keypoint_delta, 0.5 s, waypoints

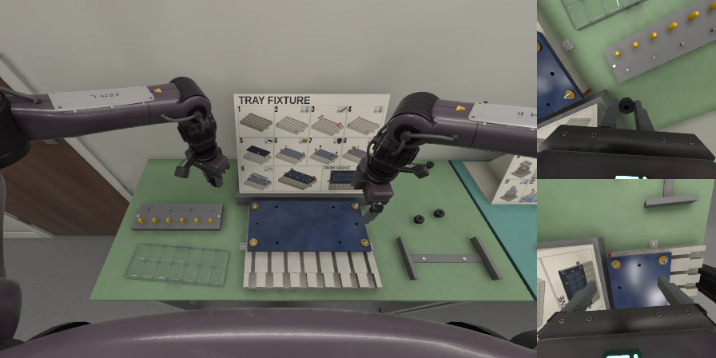R 256 534 310, 0 100 0, 0 0 -100, 110. L -165 551 389, 0 100 0, -87 0 50, 27. Base. Head 0 54. Camera 671, 0 81 58, 100 0 0

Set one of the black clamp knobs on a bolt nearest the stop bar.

R501501500 L612498455525501487479501513 B500500500
